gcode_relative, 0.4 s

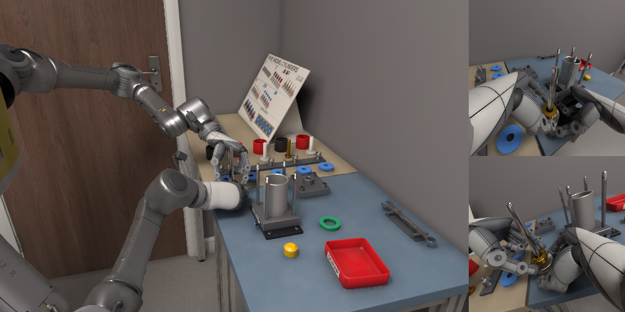R 619 51 16, 31 75 -59, 93 -38 0, 27, tips 14 20 134, 17 78 135, 7 48 68, -11 47 60. L 622 59 50, -16 -60 -79, -97 26 0, 26, tips 14 -21 134, 16 -80 135, 7 -46 76, -11 -46 67. Base. Camera 444 -740 500, 21 89 -42, 97 -24 -2

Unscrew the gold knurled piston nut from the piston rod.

T1 G91 G1 X0.0 Y0.0 Z0.0 A0.0 B0.0 C0.0 S11.8
T2 G91 G1 X1.4 Y-0.3 Z-0.3 A0.6 B-0.2 C-13.5 S25.8
T2 M100 (thumb) 0.4 -1.6 0.1
T2 M100 (middle) 0.0 -0.5 1.2
T2 M100 (ring) 0.0 1.5 1.7
